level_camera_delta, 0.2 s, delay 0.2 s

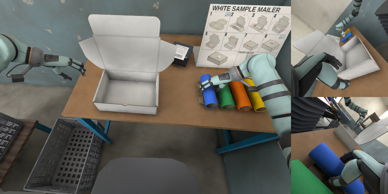R 307 497 342, -9 100 1, -99 -9 8, 46, tips 13 10 104, 18 69 105, 3 69 105. L -280 375 333, 20 98 7, -93 21 -32, 44, tips 13 -11 104, 18 -68 105, 3 -68 105. Base. Head 2 50. Camera 1336, 0 85 53, 100 0 0

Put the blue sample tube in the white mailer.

R467450496500500500485t501514498i500491499m500495499 L500500500500500500500t500500500i500500500m500500500 B500500500
